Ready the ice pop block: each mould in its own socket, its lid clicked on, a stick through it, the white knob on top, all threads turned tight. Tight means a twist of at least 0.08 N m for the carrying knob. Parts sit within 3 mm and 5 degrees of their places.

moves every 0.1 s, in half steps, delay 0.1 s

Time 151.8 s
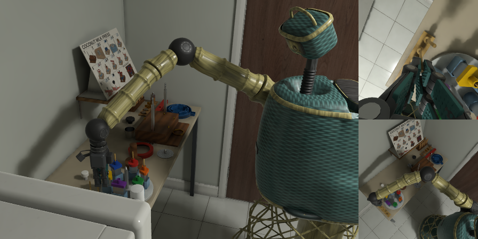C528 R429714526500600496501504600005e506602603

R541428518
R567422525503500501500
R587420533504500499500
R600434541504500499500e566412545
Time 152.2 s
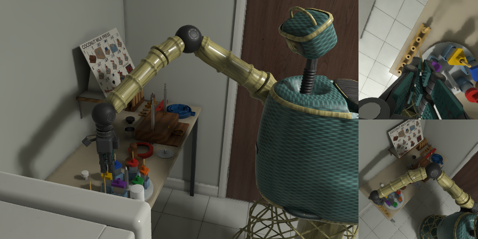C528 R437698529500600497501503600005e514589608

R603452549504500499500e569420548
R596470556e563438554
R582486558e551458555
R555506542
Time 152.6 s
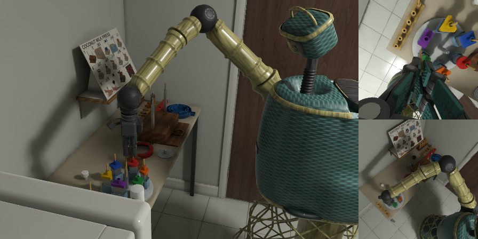C528 R459686540499600500501500600005e529571619

R526518521
R509516506
hold
hold
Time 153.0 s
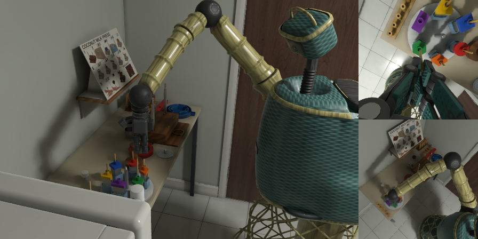C528 R467689546500600500501500600005e533568625

hold
R497508499
R497514499499500498500
R497520499
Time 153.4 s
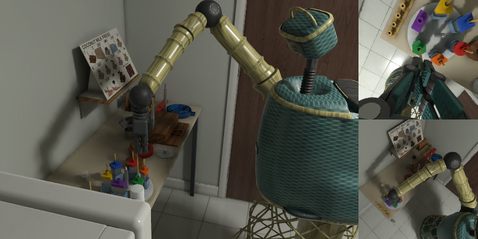C528 R467689546500600500501500600005e533569625

R498528501499500498500
R500544500
R502558499
R502564499
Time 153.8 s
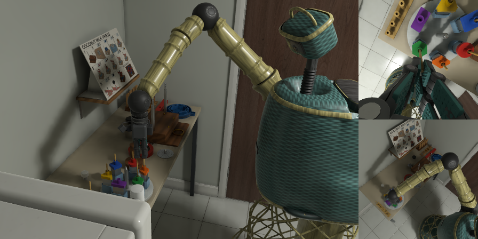C528 R466696546501600499501501600005e529572625

R501568497e474522476
R500564500
R500558500
R500542500
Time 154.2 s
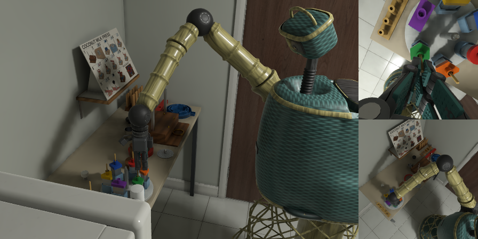C528 R466710546501600499501501600005e524577620

R500526500
R502510499
hold
hold
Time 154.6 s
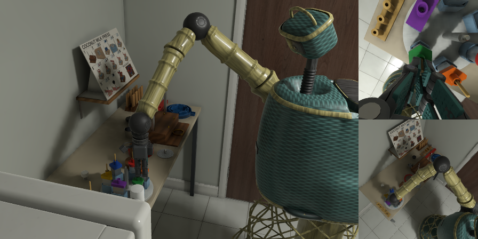C528 R466717546501600499501501600005e521580619

hold
R500500500500500500513
hold
hold
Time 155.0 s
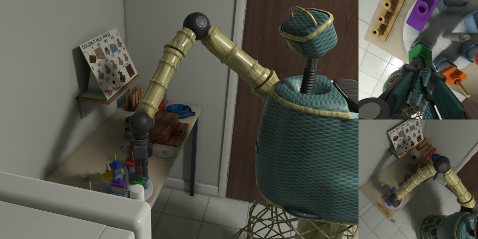C528 R466717546501600499501501600013e521580619

hold
R500496500
R500484500
R500468500
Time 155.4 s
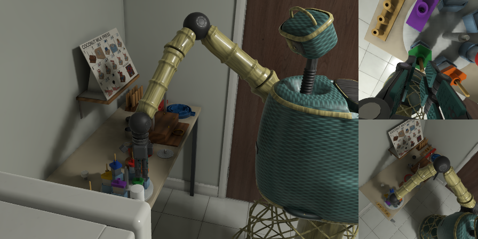C528 R466716546501600499501501600019e521580619

R500454500
R492448496500500500509
R467450484
R438458469e488512482
